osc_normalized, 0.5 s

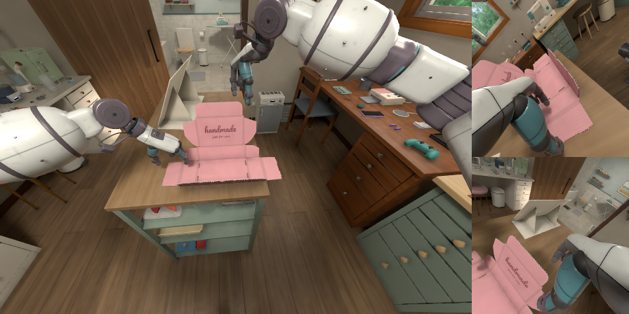R 784 -87 263, -14 5 -99, 94 33 -11, 58, tips 21 5 153, 22 111 154, 8 54 92. L 664 198 61, 15 7 -99, -1 100 7, 58, tips 21 -4 153, 22 -110 155, 9 -55 93. Base. Head -6 46. Camera 218 -9 524, 69 -7 -72, -10 -99 0

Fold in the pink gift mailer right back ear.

[-0.073, -0.749, -0.181, 0.209, -0.254, 0.475, 0.03, 0.000, 0.000, 0.000, 0.000, 0.000, 0.000, 0.000, 0.000, 0.000, -0.107, -0.611, -0.058, -0.001, -0.074, -0.040, 0.02, 0.000, 0.000, 0.000, 0.000, 0.000, 0.000, 0.000, 0.000, 0.000, -0.001, -0.002, 0.000, 0.000, 0.000]
